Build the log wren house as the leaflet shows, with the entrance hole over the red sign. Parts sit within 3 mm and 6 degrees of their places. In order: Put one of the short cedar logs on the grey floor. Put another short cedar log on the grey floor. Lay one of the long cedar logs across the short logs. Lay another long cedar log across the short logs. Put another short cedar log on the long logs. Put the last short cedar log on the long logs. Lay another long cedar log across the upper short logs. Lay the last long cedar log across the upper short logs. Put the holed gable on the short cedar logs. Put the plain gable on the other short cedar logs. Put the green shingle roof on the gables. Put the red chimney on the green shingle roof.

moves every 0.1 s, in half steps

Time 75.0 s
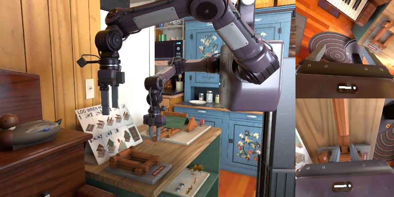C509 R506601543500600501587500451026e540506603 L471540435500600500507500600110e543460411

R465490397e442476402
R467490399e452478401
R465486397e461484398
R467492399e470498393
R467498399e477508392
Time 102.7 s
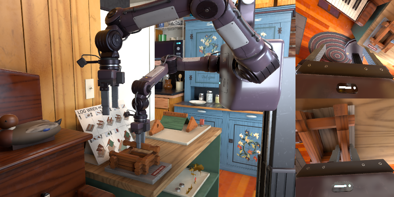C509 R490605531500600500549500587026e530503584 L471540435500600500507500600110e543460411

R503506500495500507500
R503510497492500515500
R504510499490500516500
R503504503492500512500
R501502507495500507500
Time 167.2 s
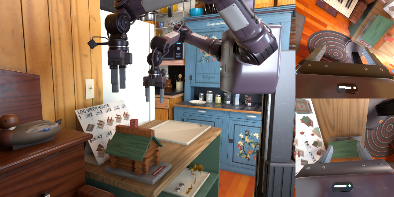C509 R508553552500600500587500452070e547459609 L476525450500600500507500600110e548446426

R512534513
R505520503
hold
hold
hold
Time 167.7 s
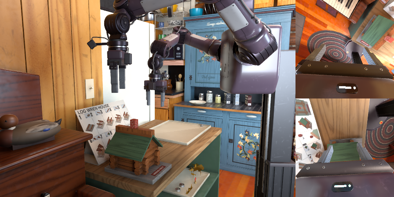C509 R509557552500600500588500452070e547461611 L476525449500600500507500600110e548446426

hold
hold
hold
R503500503
R504500504
hold
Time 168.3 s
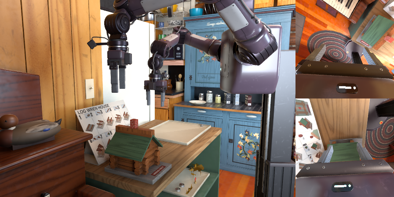C509 R509557553500600500588500452070e547461611 L476525449500600500507500600110e548446426

hold
hold
R501498501
hold
hold
hold
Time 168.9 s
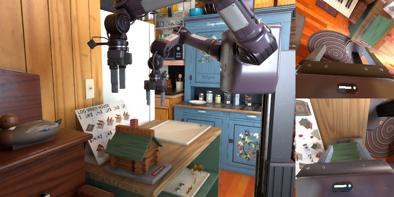C509 R508557553500600500587500452070e547461611 L476525449500600500507500600110e548446426

hold
hold
hold
hold
hold
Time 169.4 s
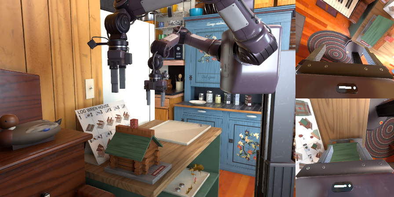C509 R509557553500600500588500452070e547461611 L476525449500600500507500600110e548446426

done
